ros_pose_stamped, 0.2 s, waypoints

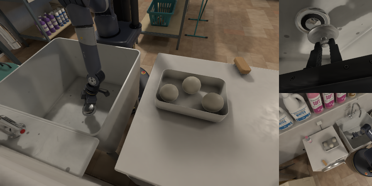R 540 37 79, 34 -40 -85, 76 65 0, 19. Camera 829 489 732, -57 -22 -79, -31 95 -4
pose: {position: {x: 0.5398, y: 0.0368, z: 0.0787}, orientation: {x: 0.405, y: 0.872, z: -0.116, w: 0.248}}
gripper: {position: 0.0188}

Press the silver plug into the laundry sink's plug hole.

pose: {position: {x: 0.5375, y: 0.0334, z: 0.0722}, orientation: {x: 0.405, y: 0.873, z: -0.115, w: 0.248}}
gripper: {position: 0.0000}
